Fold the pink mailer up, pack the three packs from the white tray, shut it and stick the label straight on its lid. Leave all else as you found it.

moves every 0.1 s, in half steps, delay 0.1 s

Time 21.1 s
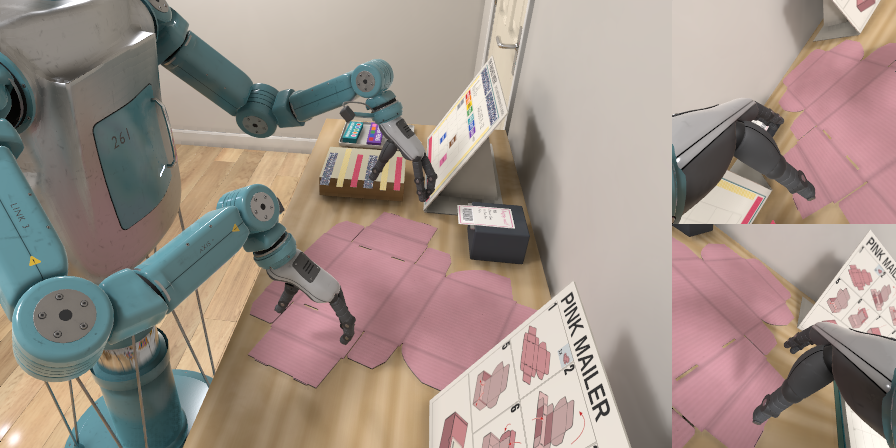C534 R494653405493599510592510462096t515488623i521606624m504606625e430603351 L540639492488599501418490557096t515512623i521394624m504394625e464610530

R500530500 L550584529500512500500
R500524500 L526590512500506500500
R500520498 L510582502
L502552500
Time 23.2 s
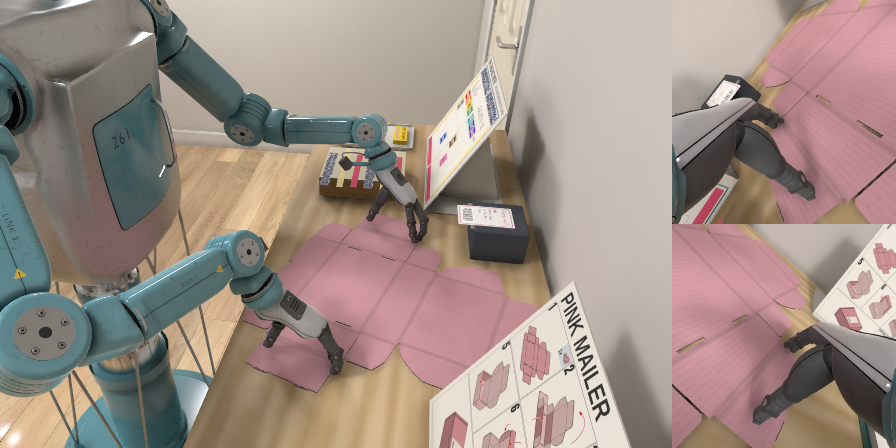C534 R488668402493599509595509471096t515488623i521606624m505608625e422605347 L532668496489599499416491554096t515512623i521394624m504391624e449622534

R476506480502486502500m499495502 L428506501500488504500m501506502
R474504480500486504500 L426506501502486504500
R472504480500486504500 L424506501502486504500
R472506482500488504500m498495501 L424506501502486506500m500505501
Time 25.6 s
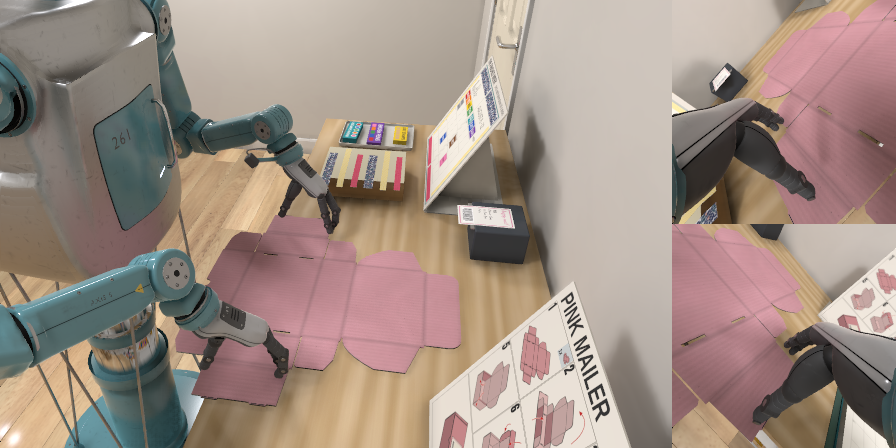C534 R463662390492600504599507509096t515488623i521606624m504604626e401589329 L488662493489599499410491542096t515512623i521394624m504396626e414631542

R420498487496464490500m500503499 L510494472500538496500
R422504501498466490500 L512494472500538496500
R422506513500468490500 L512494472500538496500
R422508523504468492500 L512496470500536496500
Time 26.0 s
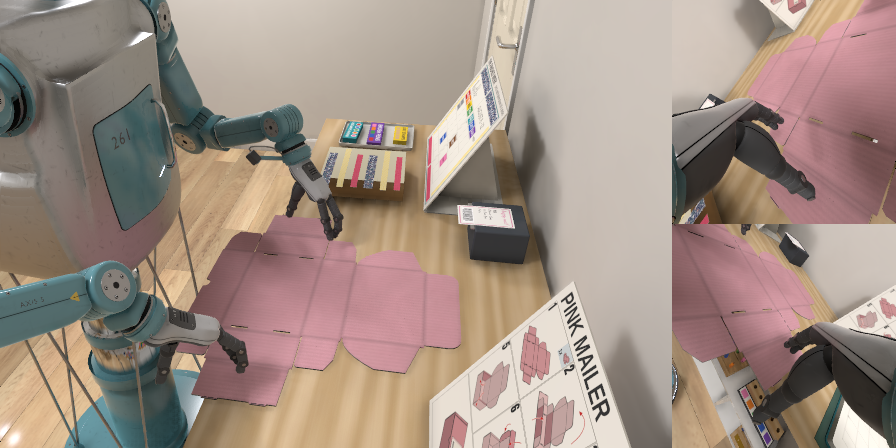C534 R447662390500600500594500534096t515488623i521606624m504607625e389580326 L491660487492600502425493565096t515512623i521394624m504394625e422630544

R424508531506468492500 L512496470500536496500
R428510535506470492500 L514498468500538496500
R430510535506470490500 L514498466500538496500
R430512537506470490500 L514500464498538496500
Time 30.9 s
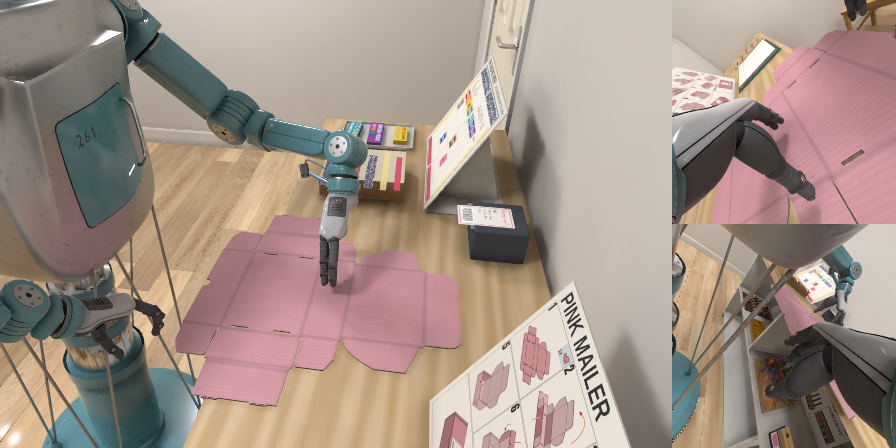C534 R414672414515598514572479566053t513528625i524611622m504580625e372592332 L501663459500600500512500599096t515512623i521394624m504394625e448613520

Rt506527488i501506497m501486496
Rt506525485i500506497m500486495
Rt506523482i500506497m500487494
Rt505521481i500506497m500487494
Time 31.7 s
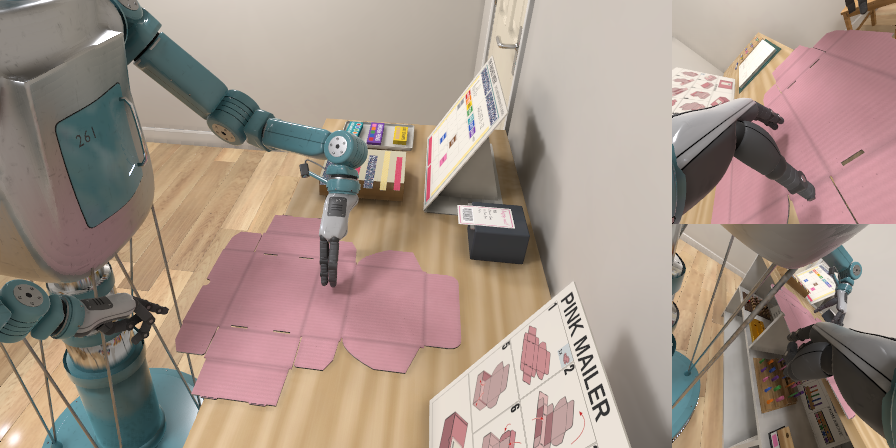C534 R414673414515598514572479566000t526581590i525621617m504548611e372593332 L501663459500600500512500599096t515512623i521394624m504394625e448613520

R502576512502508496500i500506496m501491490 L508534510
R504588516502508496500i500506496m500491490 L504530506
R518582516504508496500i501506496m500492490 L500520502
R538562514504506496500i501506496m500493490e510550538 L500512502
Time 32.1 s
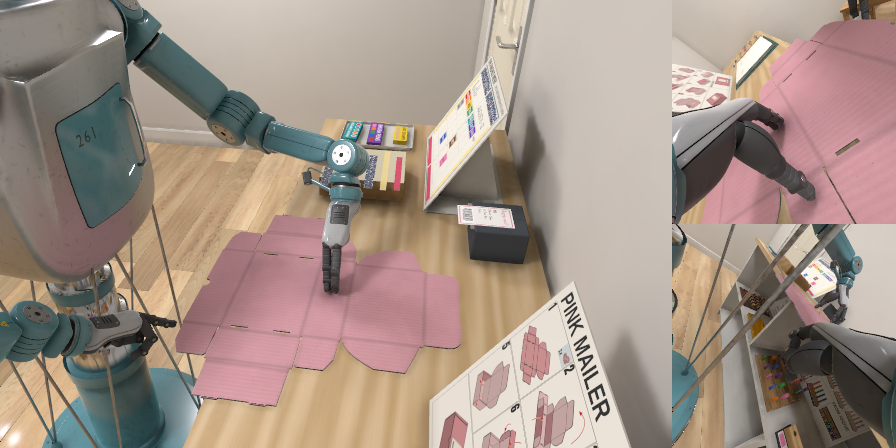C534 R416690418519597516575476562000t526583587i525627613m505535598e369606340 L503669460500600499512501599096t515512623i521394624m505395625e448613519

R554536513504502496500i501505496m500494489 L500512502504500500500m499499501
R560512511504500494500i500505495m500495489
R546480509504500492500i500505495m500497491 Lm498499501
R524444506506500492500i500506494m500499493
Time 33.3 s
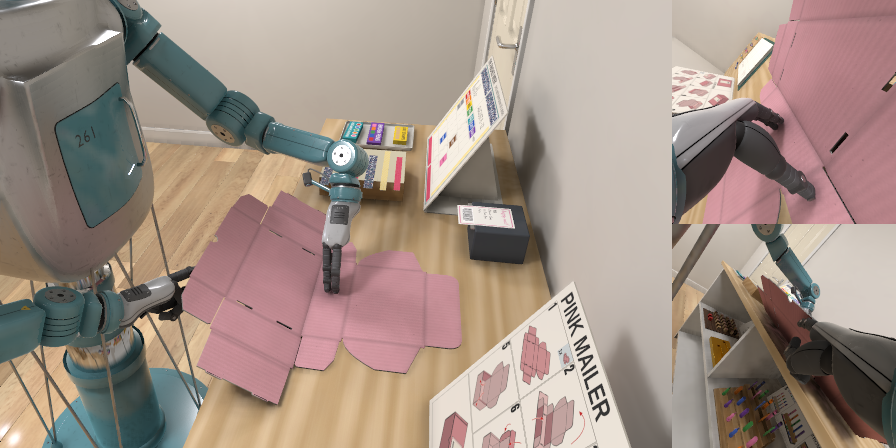C534 R438663423539586532567449554000t526584587i528646593m505532574e373602337 L503668460501600498512502599096t515512623i521394624m504394625e448613519

R574448503514500482500i498497504m500502497
R572456501512502486500i497496506m500503497e520512508
R556470499508502490500i496496506m500503497 Lm499498501
R528486498i496497504m500503497
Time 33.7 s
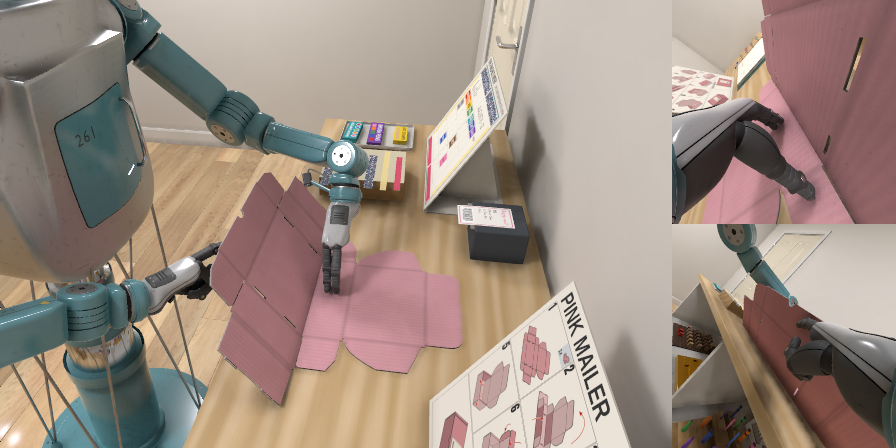C534 R453652424549578540560437549000t526584587i527642598m505535570e376604339 L503669460500600498512502599096t515512623i521394624m503393625e448613519

R508498500i497499501m500503497
Ri498504495m500503497
Ri500504495m500503497
R496504498i501504495 Lm500499500
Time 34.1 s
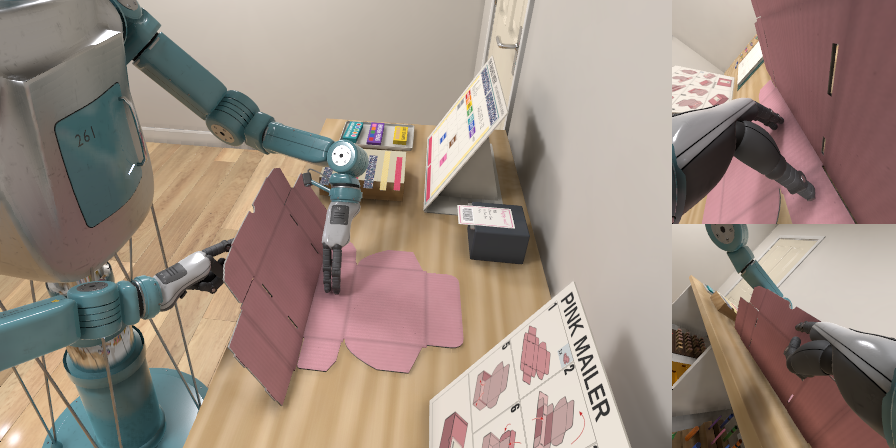C534 R455652424550577540560436548000t526584587i525641600m505539566e376605339 L503669460501600498512502599096t515512623i521394624m503393625e448613519

R472516498498500506500i503504495 L498512502
R444532499492500510500i504504494
R426548499488500516500i503503494 Lm500499501
R422558497484500520500
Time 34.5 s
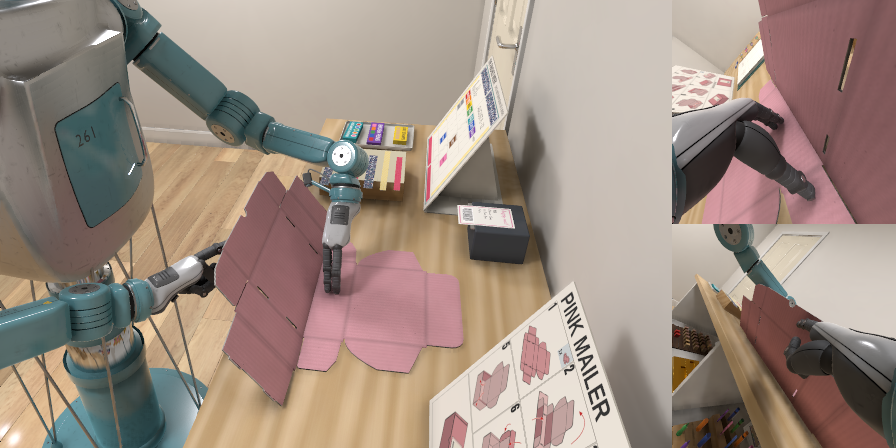C534 R447656423546581537563441551000t526584587i529645595m505540564e373603338 L503669460501600498512502599096t515512623i521394624m503393625e448613519

R428568495484500522500i498500500 Lm501499501
R436574493484500522500i495497505 L498508502m501500501
R442578491484498522500i493497506e506508504 L494486502
R446576489482496520500i497496506 L484462502
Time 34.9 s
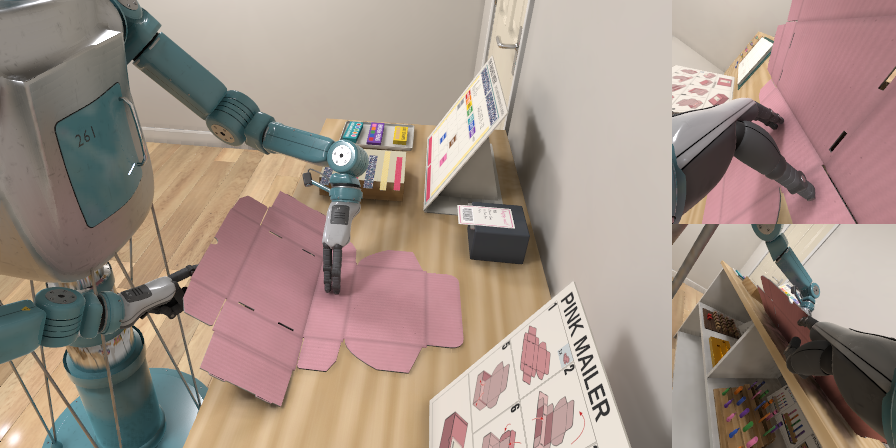C534 R432671422533590527570457557000t526584587i527644595m505540564e372603338 L503668460500600499512501599096t515512623i521394624m504392626e448613520

R438560485484494520500i501499502 L462450506502498500500m500501500
R428534479484492520500i503500500 L436460513500494500500m500501499
R432490467484488518500i502501498 L418474517500492502500
R449450459484486516500i501501498 L410488517500492502500
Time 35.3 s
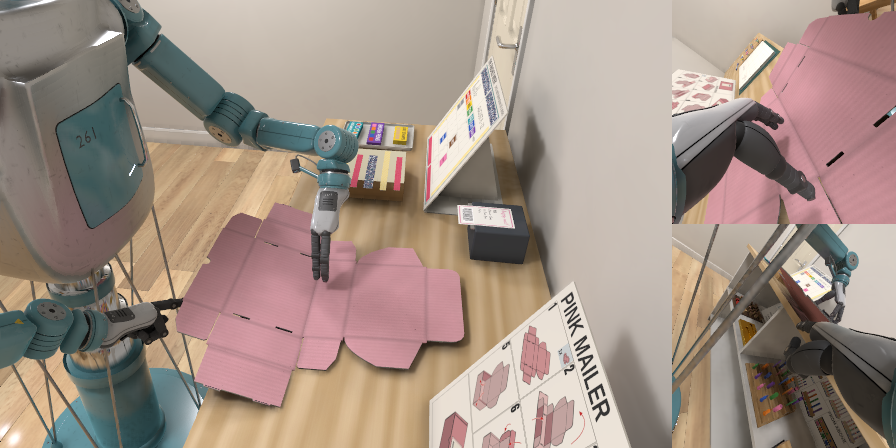C534 R418682418519597517572475565000t526584587i526643598m505540564e372599335 L493660462501600500509500600096t515512623i521394624m504394626e441619530

R473430454486488516500i500501499 L422510515500490502500
R489430456488490514500 L438530513500490502500
R498454472494494510500 L456542509500490502500
R504482488498498504500 L466540508500488500500
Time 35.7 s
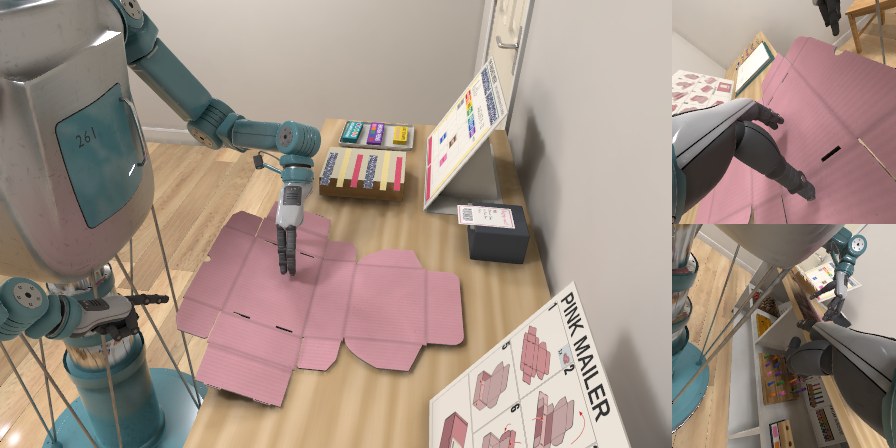C534 R412668408508599508568488572000t526584587i527644597m505540564e373583328 L478663465500600500502500600096t515512623i521394624m504394625e429625537

R530494488498504502500i500501499 L474510508496482500500
R556494477498508502500 L476476508492474500500
R576490469498510504500 L474468510490468498500
R586490463496512504500i500501499 L468480512490464496500
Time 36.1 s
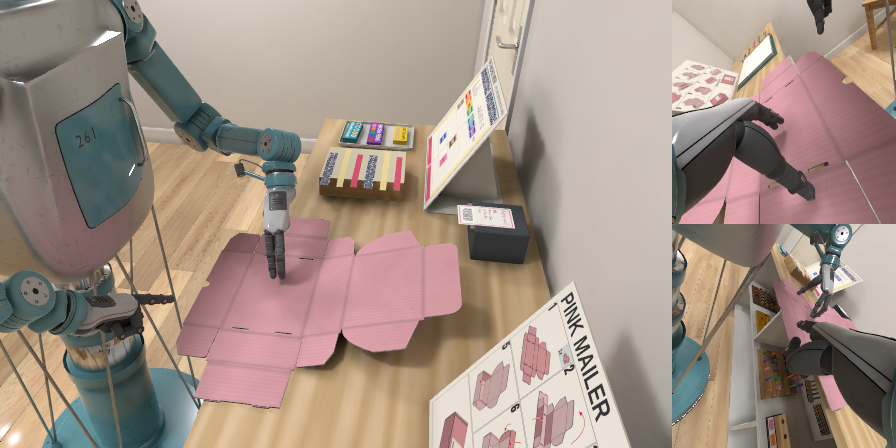C534 R420666405506600507571491570000t526584587i527645596m505540564e376582327 L472663466501600496486504599096t515512623i521394624m504394625e420628542

R590488463496512504500e542488499 L462494512490462496500
R590488463496512504500 L460502509490462494500
R592488463496512504500 L460506507490464494500
R590488463496514504500 L460506507492464494500e402512493
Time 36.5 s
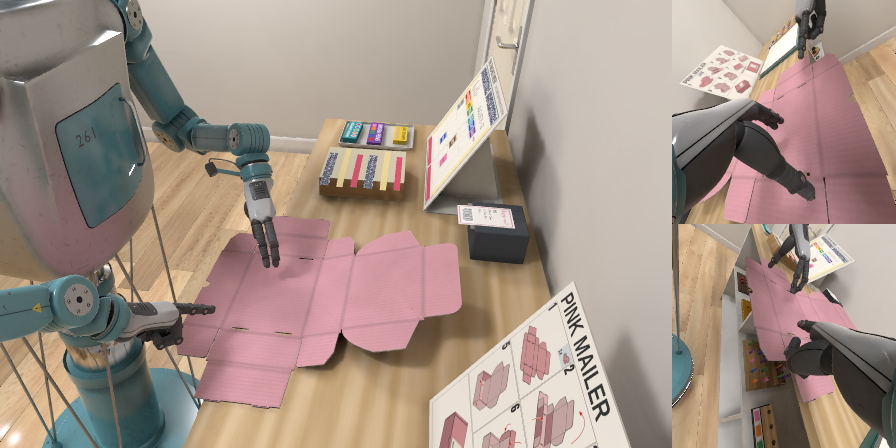C534 R439664397504600503577495564000t526584587i527645595m505540564e385580328 L464661468507599490460512591096t515512623i521394624m504394625e402630546

R590488463498512504500 L460506505492464494500e396508481
R592488465498512504500 L462506504492462494500
R594490465496512504500 L462506502492462494500
R594494467496510504500 L464506502492462494500
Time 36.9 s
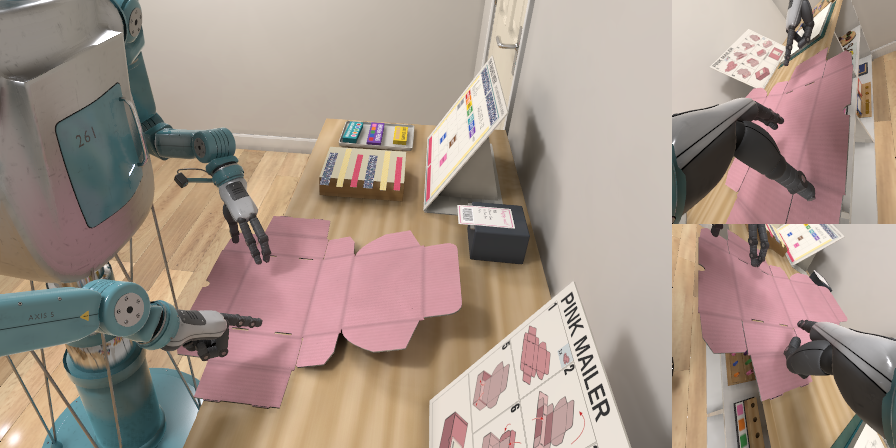C534 R458661389501600501582499557000t526584587i527645595m505540564e396579329 L456663469514598486438519576096t515512623i521394624m504394625e380631540

R596496467496508502500 L466504502492466496500e408482467
R598496467498508502500 L470504502492470496500e428480477
R598498469498506504500 L482504500496482496500e458486487
R598500471496506504500 L494502500
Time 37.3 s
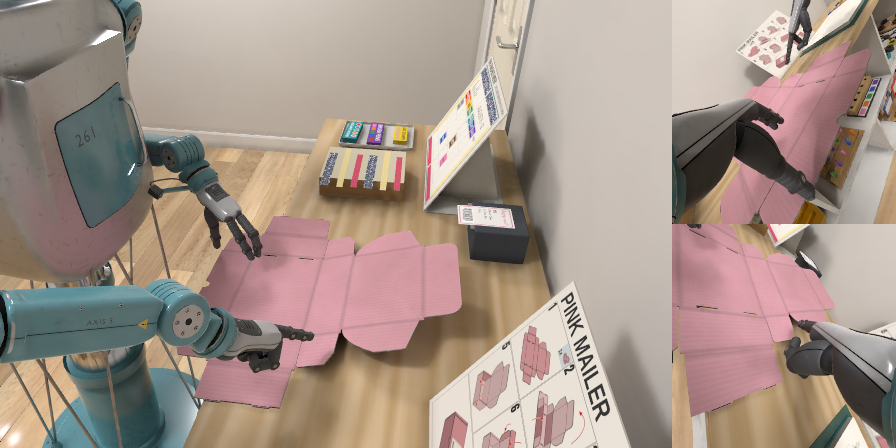C534 R481661381497600499586503552000t526584587i527645595m505540564e409577334 L450663469521597485422526558096t515512623i521394624m504394625e364628535

R600500471496506504500 L500500500500498500500
R598502471498506502500
R592500473498506502500
R576502477
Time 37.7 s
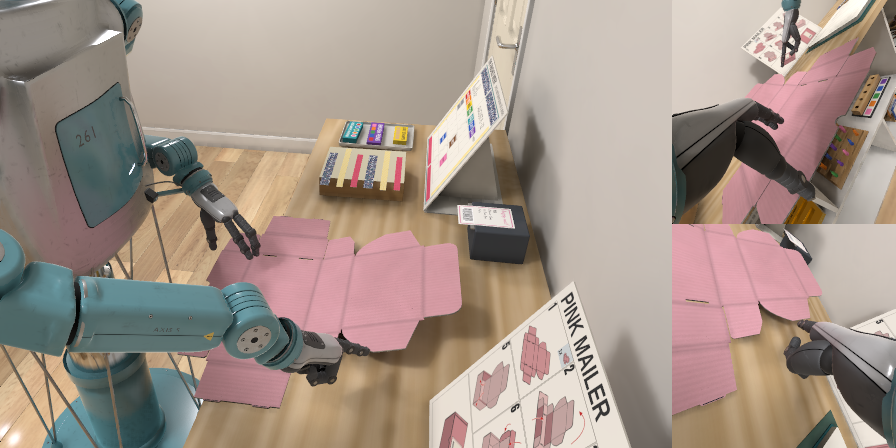C534 R499661376495600498587506548000t526584587i527645595m505540564e423580344 L450663469521597485422526557096t515512623i521394624m504394625e364627534

R546500487498504500500
R514502494498502500500
hold
hold
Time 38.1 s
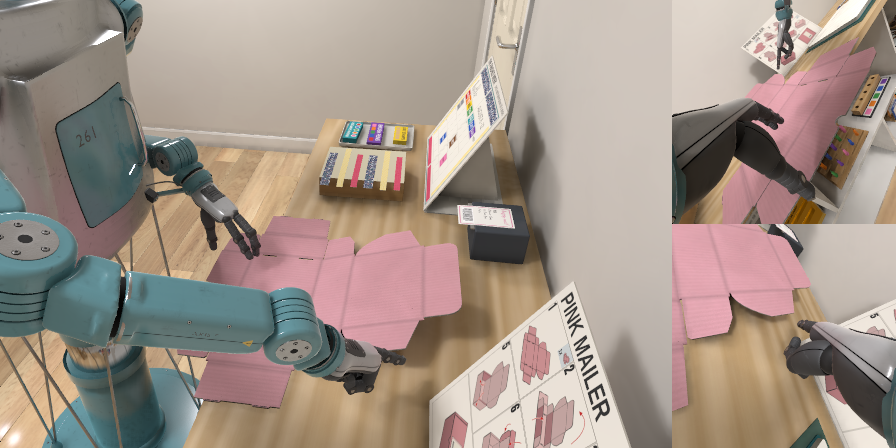C534 R507661374493600497588507547000t526584587i527645595m505540564e426582348 L450663469521597485422526557096t515512623i521394624m504394625e364627535

R500500500
hold
hold
L500500498
hold
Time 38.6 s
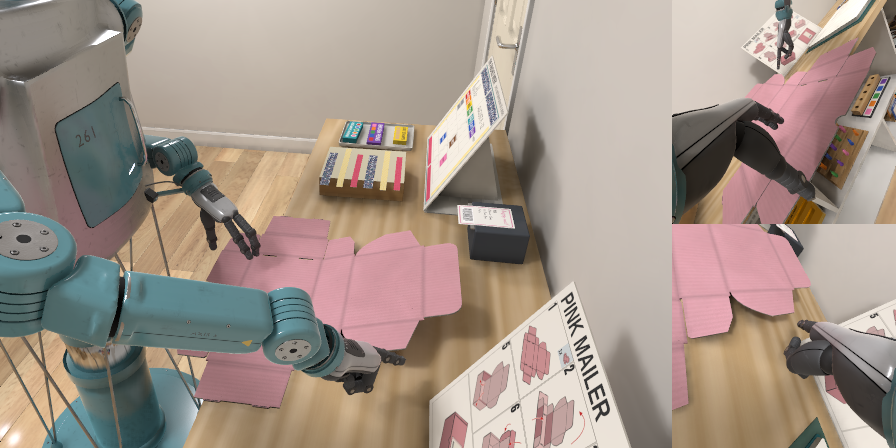C534 R507661374494600497588507547000t526584587i527645595m505540564e426582348 L450663469521597485422526557096t515512623i521394624m504394625e364628534

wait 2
Lt505497501i500498499m500499500
Lt534476502i501487494m500492499
Lt557446489i503477488m500478495
Lt554419469i505466476m500465486
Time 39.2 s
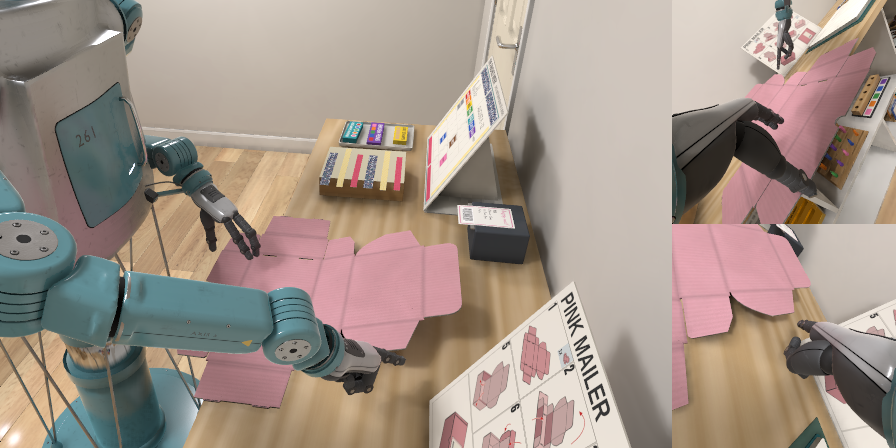C534 R507661374494600497588507547000t526584587i527645595m505540564e426582348 L450663469521597485422526557096t534502625i522389622m504389625e364628534

Lt518410453m500467483
Lt489431460i503483485m500480488
Lt479461477i501493492m500489491
Lt488486491m500492493
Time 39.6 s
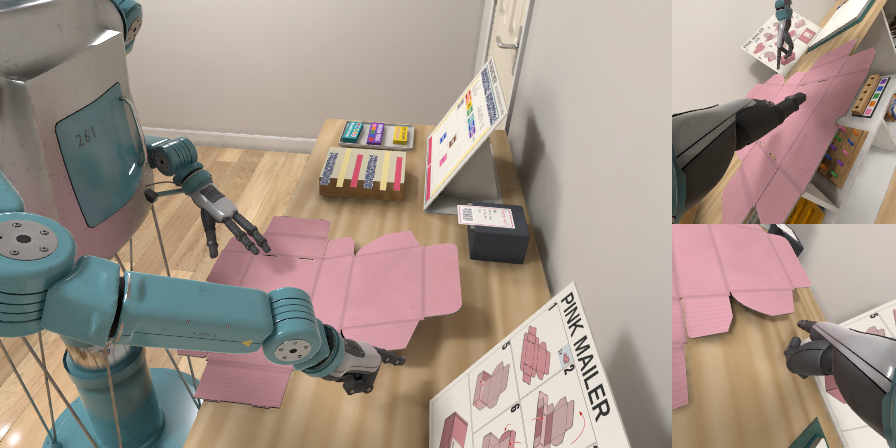C534 R507661374494600497588507547000t526584587i527645595m505540564e426582348 L450663469521597485422526557034t569406579i526361603m504353609e364628534

Lt490495499i501497496
R504514500 L500514498t495497499e508502510
R508538502500498500500 L500538496m500499499e514504516
R512556508 L500562494500498500500m500499498e512504508
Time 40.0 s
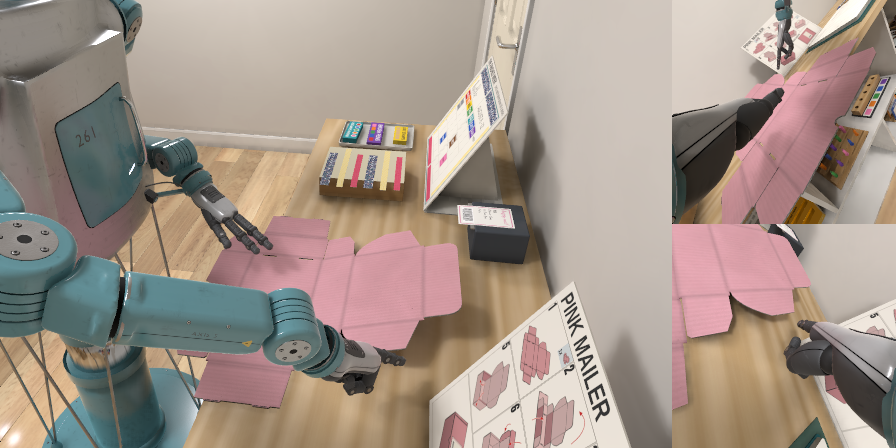C534 R508663374494600497588507547000t526584587i527645595m505540564e427584350 L450666469521597485422526557029t557397575i527360602m504346602e365628536

R514556516500498500500 L500574494e514504504
R514540530500496498500 L500564494500498500500t501500500m500499498e516504504
R513518546 L500544498m500499498
R523498548502494496500 L500532500
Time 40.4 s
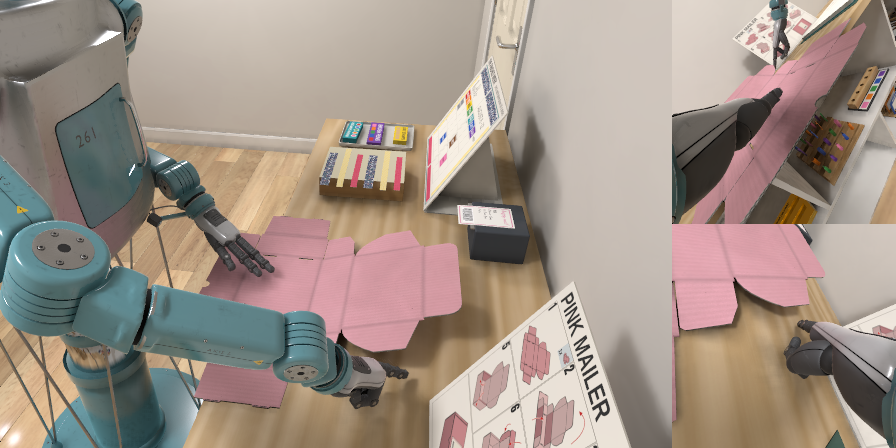C534 R510673379494600497587507549000t526584587i527645595m505540564e431590358 L450679468521597486421526556028t557397574i527360602m504348604e368629537

R537482540506486490500 L500526500
R540470529510480484500 L498522500t498499500m500498498
R528458516514476480500i501502497 L498518502i500498497m501499498
R508448508514474480500i502504494 Li501498497m502499499
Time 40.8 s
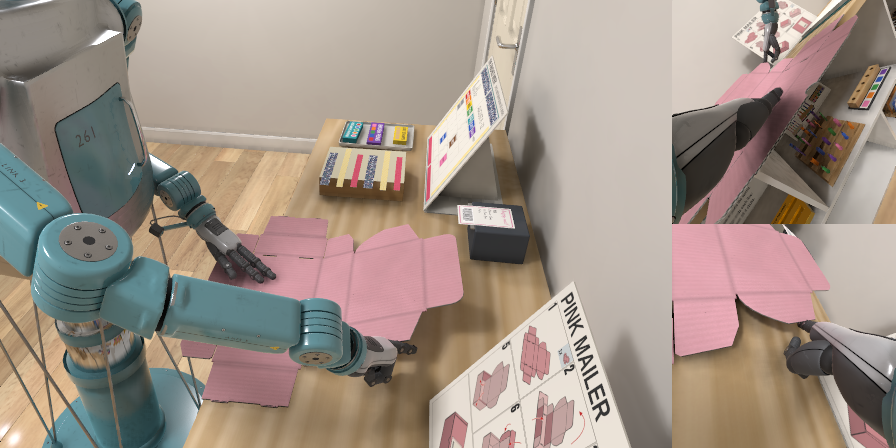C534 R518668387502600502581497558000t526584587i526645595m505540564e433592363 L450683467523596484421528555031t556396574i526357597m503345601e368629536

R490440506514472482500e477490460 Lt501500500m502500499
R478438508514472484500i503504494e473486454 Li501500499
R470438508512474488500i502504494 L496508500t499500500i501500499m502501501
R460442507508474494500i502504494 Li501500498m503502502
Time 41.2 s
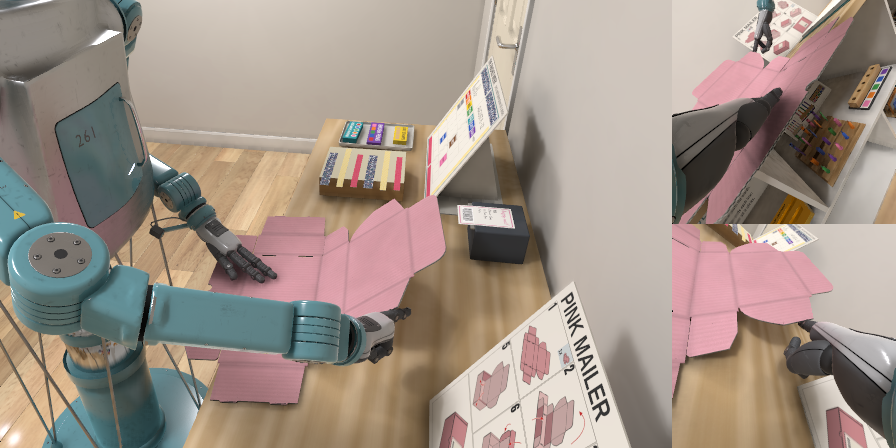C534 R516656388513598514567481572000t526584587i528648592m505540564e428590354 L450683468524596484421529555032t557396574i526355596m503344598e368629536

R452446505502472498500i501503495 Lt499500500i501500499m503503503
R446448507498470502500i500501498 Li501500498m503504503
R442452509494468506500i499499501 Li502500498m504504503
R442458515488468508500i499499502 Li502499496m504504503
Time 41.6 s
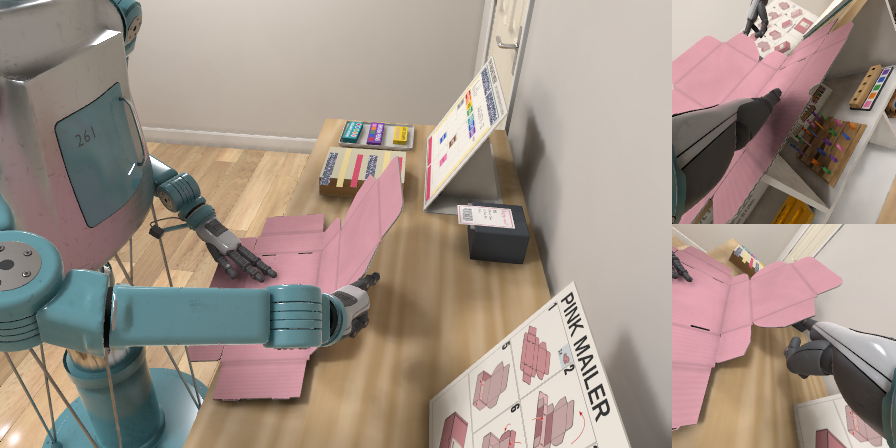C534 R505644390511598517551480584000t526584587i527649589m505540564e422585346 L451683468524596484421529554032t555396574i526356596m503343598e367628536

R440464519484466508500 Lm504503502
R440474525484466508500i502502497e498468486 Li501498494m504502501
R442488533484468508500i504502497 Li500501499m504504503
R445504539486472506500i506501498 Li499501502m503506506
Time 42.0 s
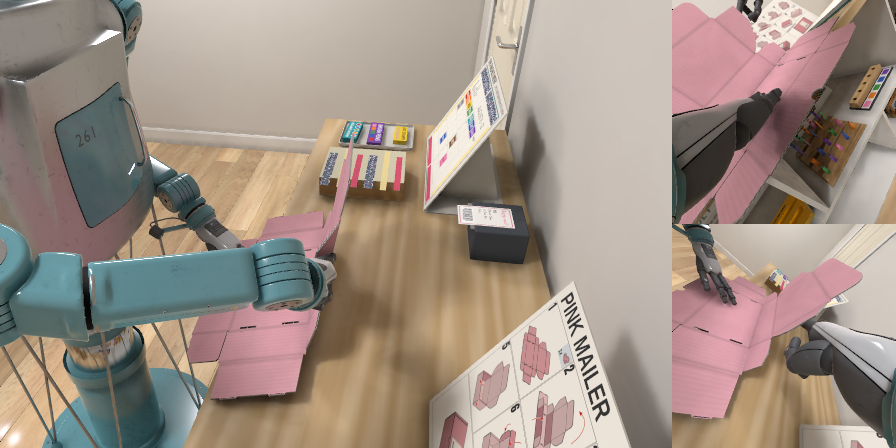C534 R492637394503600508530491595000t526584587i525649590m505540564e421579342 L450683468524596484421529555034t555396574i528354591m505340593e367628536

R447522543488476504500i508500499 Li499502505m502508508
R451540543490484502500i507498502 Li499502505m501509510
R455558541494492502500i504495506
R466570534494496502500i500491511 Li499503504m500507509
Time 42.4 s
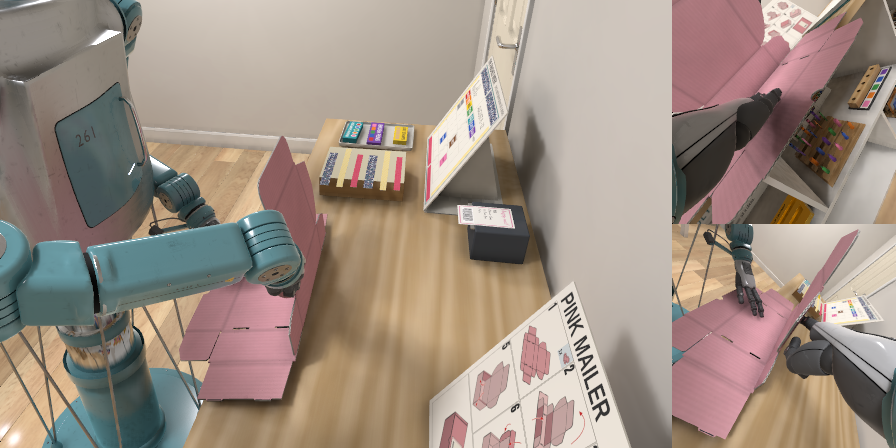C534 R481643402500600500517500599000t526584587i531648590m505540564e420581343 L450683467524596484422529555032t555396574i528355594m507344596e368629536

R480576520490498502500i495490512e512522518 Lm499507509
R500572508482498504500i491490511 Li499503504
R518560500474496504500i490491509 Lm499507509
R520542498478496502500i492496504 Li499503504m499507509
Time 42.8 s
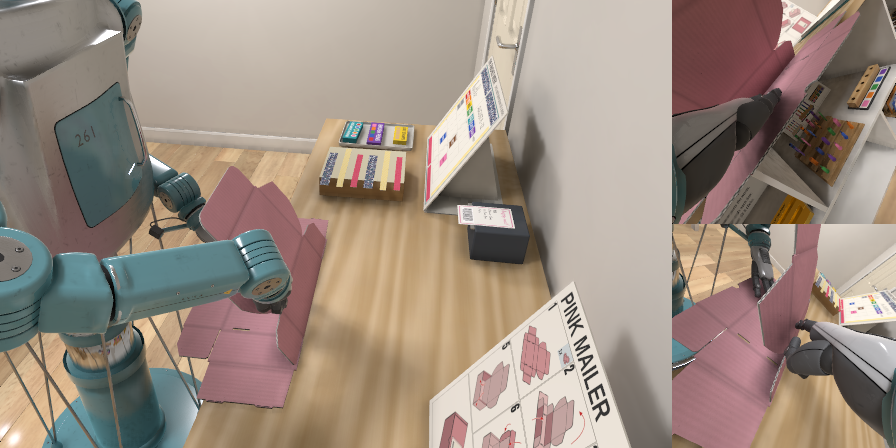C534 R478658406498600491515509598000t526584587i524639602m505540564e425585349 L450683467523596484422528555031t555396574i527356596m506346599e368629536

R512520498488498500500i499502497 Lm498507509
Ri507507493
Ri512506494 Li500502502m498508509
Ri512508491
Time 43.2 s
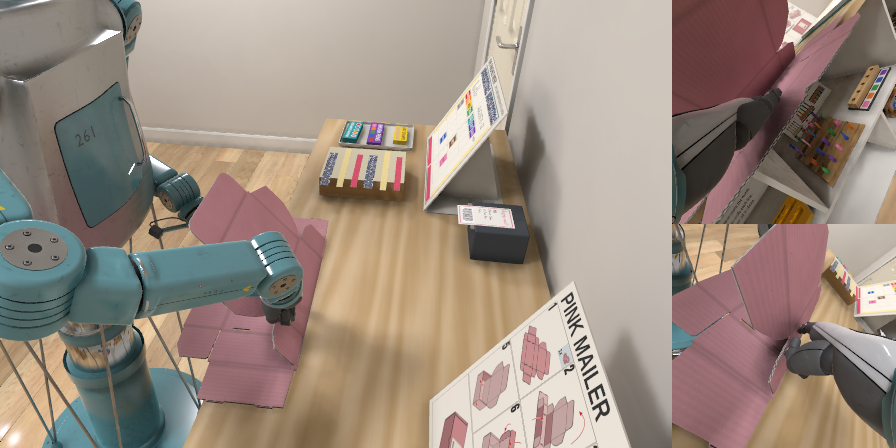C534 R481662405498599484515517598000t526584587i520641599m505540564e427586351 L450683467524596484422529555030t555396574i526356597m505346601e368629536

R502498500i512505493
R520492484502500500500i512503495 Li500502502
R542486467504502500500i510502495 Lm498508509
R555496451504506500500i504501498
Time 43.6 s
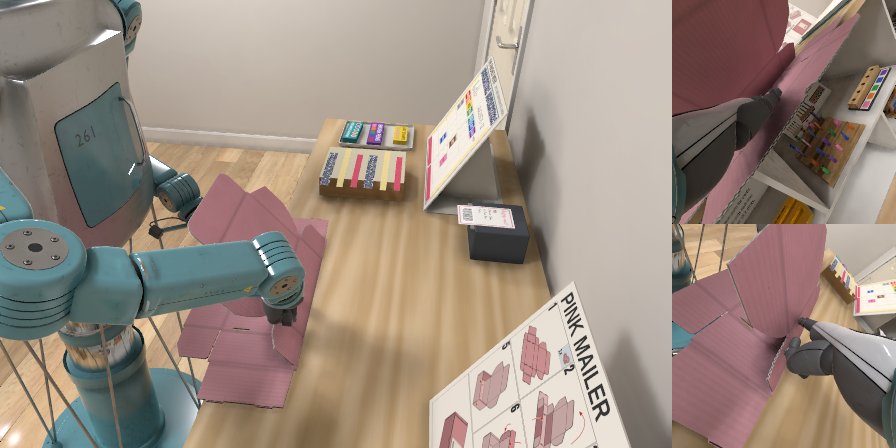C534 R483660403498599485515516598000t526584587i533648590m505540564e428585351 L450683467524596484422529555030t555396574i526357597m505346601e368629536

R557510443502508500500i495500501
R543528437500512498500i488495507
R523536436500512498500i488494509
R493534442500512500500i488493508
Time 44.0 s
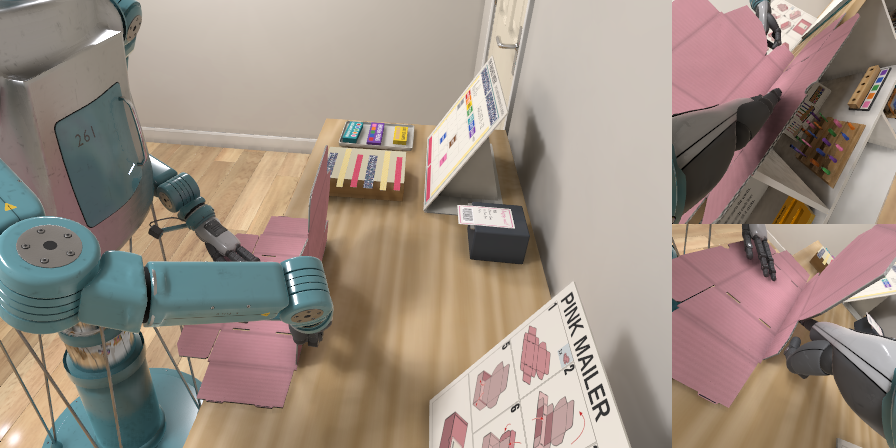C534 R493664391497599487522514596000t526584587i527646593m505540564e429589355 L450683467524596483422529555030t555396574i526357597m505346602e368628536

R471522452500510500500i497496505e468500464 Li501501502m498507508
R457516459498508498500i504497503e459492453
R454510467498508498500i511499500 Lm497508508
R454498487i511501497 Lm497510510
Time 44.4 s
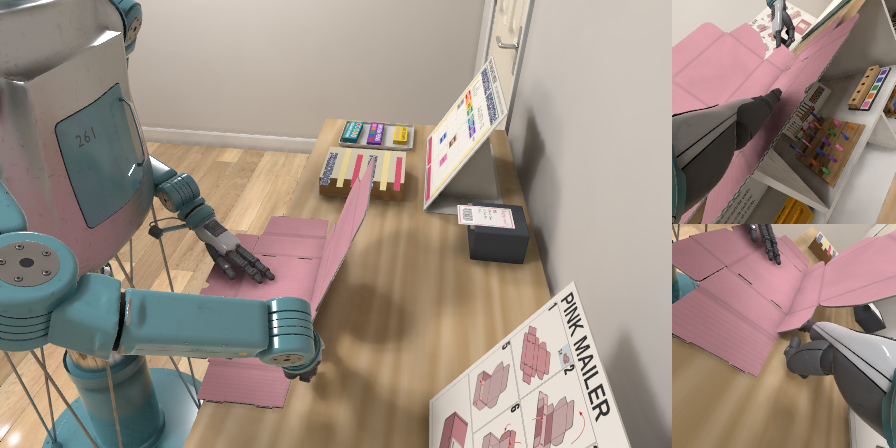C534 R487668381496599487529514595000t526584587i523641599m505540564e421588346 L450683467524596484422529555030t555396574i527356597m505346602e367628536

R456486509i512504494
R462480530502496502500i508505493 Li501501501m498507507
R471482540502492502500i502503498
R483488548500492500500i493501501 Li501501500m498507507
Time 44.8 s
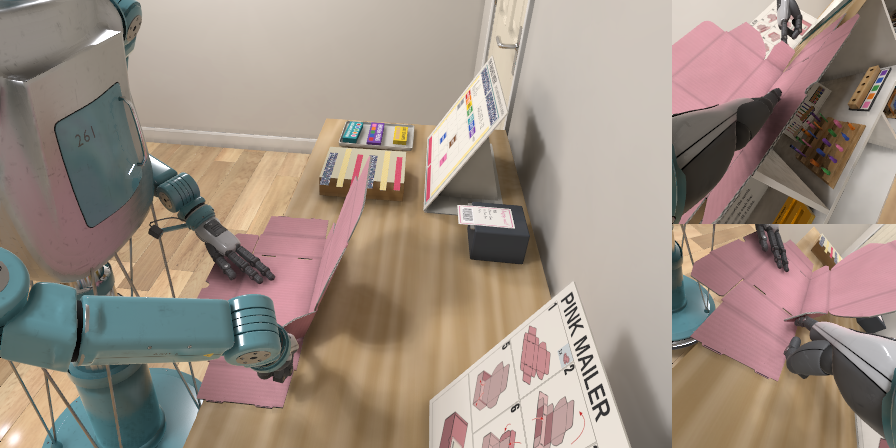C534 R478665384496599487529514595000t526584587i535644595m505540564e416586342 L450683467524596483422530555030t555396574i527357598m504347602e368628536

R495494554500494500500i488498504
R501500556500500500500i488496505 Li501500499
R503506554500508500500i489499501 Li501500499
R505512552500522500500i494503495e518502514 Li501500498
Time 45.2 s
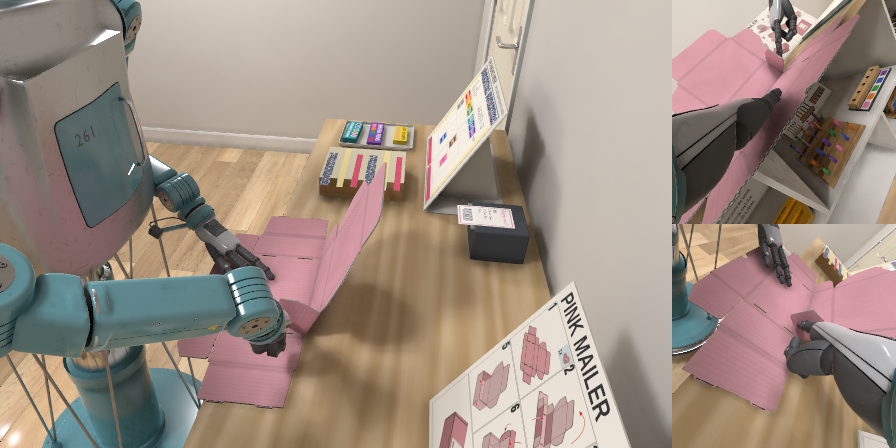C534 R477664395496599486528514595000t526584587i523642599m505540564e419587344 L450683467524596483422530555029t555396574i527357598m504347602e368628536

R507514546500530500500i500504495 Li501500498
R513516540502532500500i509504495 Li501500498
R516518530502528500500i512504495 Li501499496
R512514518500518500500i512503495 Li501498495
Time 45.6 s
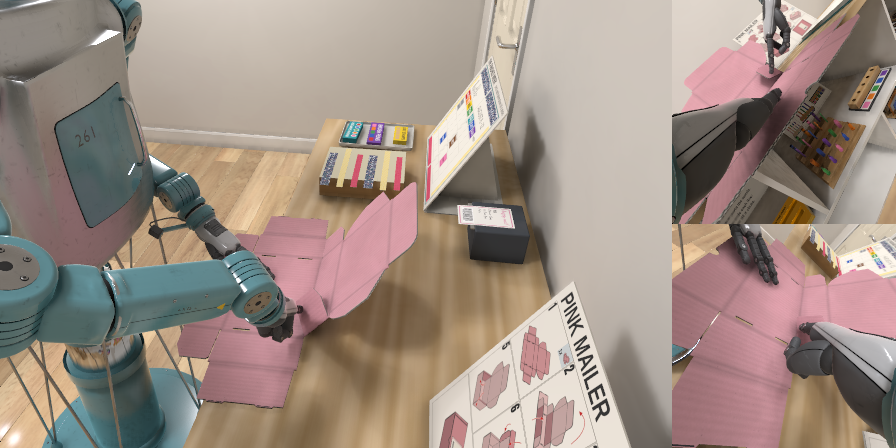C534 R479667404494599488546514588000t526584587i524645596m505540564e422588347 L450683467524596483422530555029t555396574i527357598m504347602e368629536

R506506506i512503495 Li501498495
Ri507503494 Li500499497m498508508
Ri500504494 Li499500501
Ri490505494 Li499500502
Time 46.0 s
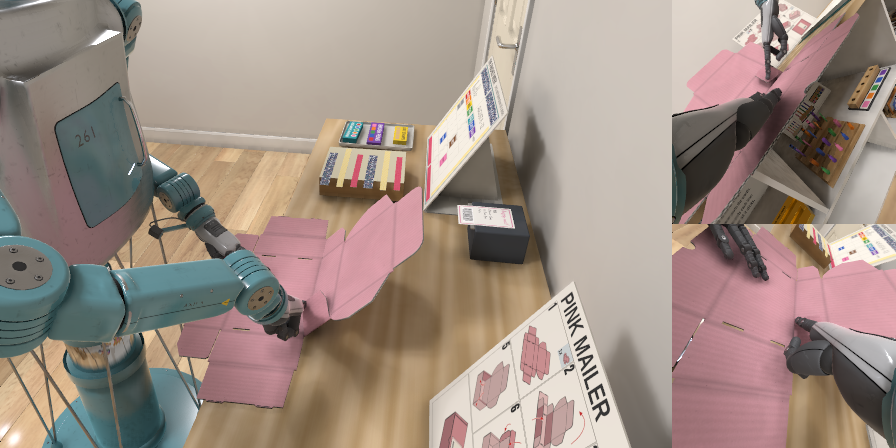C534 R480669405493599488551514585000t526584587i537647592m505540564e423588348 L450683467524596484422529556031t555396574i528355593m504346601e368629536

Ri489505494 Lm498509509
Ri489504495 Li500501503
R502502498i489501498
Ri491496505 Lm498509510
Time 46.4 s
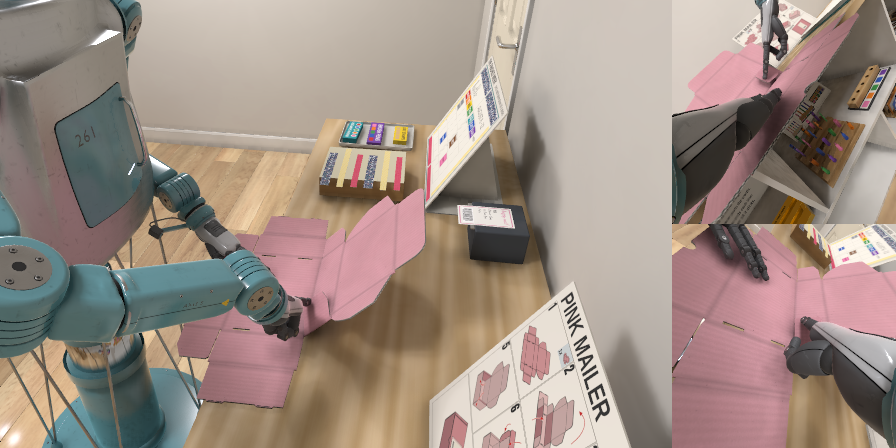C534 R480669405493599488551514585000t526584587i525651586m505540564e423589348 L450683467524596484422529556031t555396574i527355595m504346601e368629536

Ri497494509 Li500500499
Ri505491513 Li500501500
Ri510489513 Lm498510510
Ri510492510 Li500501500
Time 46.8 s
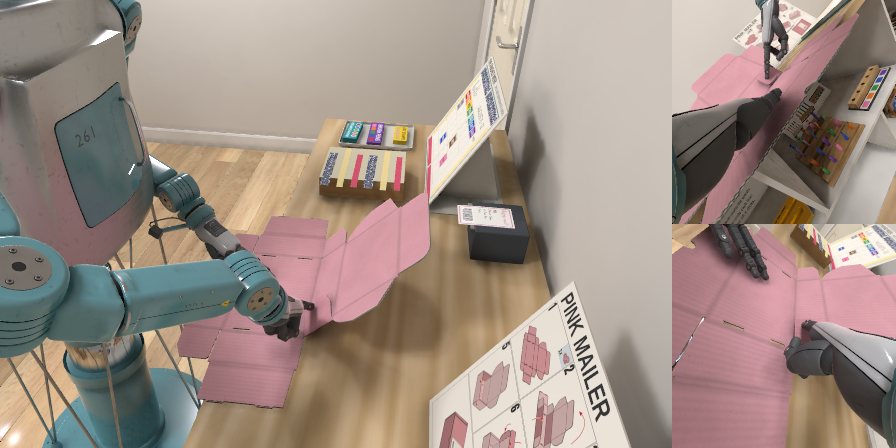C534 R480669405493599488551514585000t526584587i522645596m505540564e422589348 L450683467524596484422529556030t555396574i527357597m504346602e368629536

Ri511497502 Li500499499
R500498496500496500500i509502496 Li500499498
R492490484500484500500i503504495
R486484470500474500500i494505494 Li500500498
